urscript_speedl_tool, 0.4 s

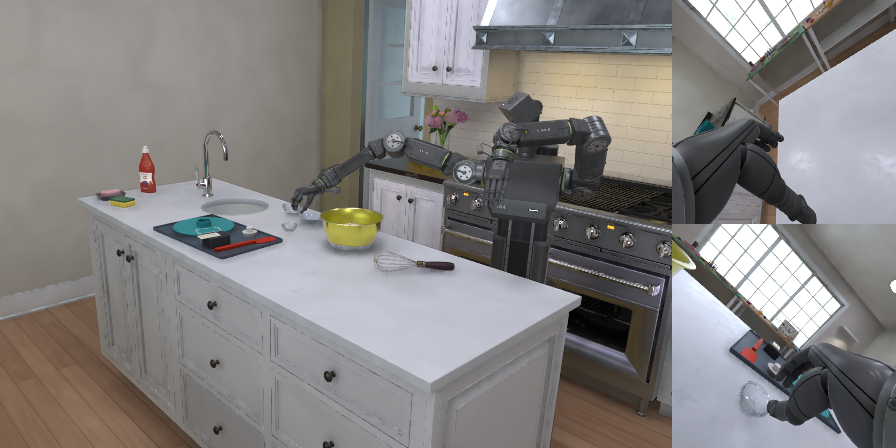R -135 629 2260, -39 86 -31, -67 -50 -55, 23, tips 13 21 104, 20 57 105, 5 57 105, -9 34 55, -18 33 50. L 475 436 1724, 0 100 0, 41 0 91, 81, tips 13 10 103, 18 -89 104, 3 -90 105, -11 -90 102, -24 -88 86. Base. Camera 711, 1 29 96, 100 -2 0

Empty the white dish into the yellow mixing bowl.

speedl(in_tool([-0.022, -0.053, -0.047, -0.03, 0.04, -0.05]), a=5) # right
rq_move(181) # right
set_thumb([0.000, 0.000, 0.000]) # right
set_index([0.000, 0.000, 0.000]) # right
set_middle([0.000, 0.000, 0.000]) # right
set_ring([0.000, 0.000, 0.000]) # right
set_little([0.000, 0.000, 0.000]) # right
speedl(in_tool([0.000, 0.000, 0.000, 0.00, 0.00, 0.00]), a=5) # left
rq_move(0) # left
set_thumb([0.000, 0.000, 0.000]) # left
set_index([0.000, 0.000, 0.000]) # left
set_middle([0.000, 0.000, 0.000]) # left
set_ring([0.000, 0.000, 0.000]) # left
set_little([0.000, 0.000, 0.000]) # left
set_base([0.000, 0.000, 0.000])
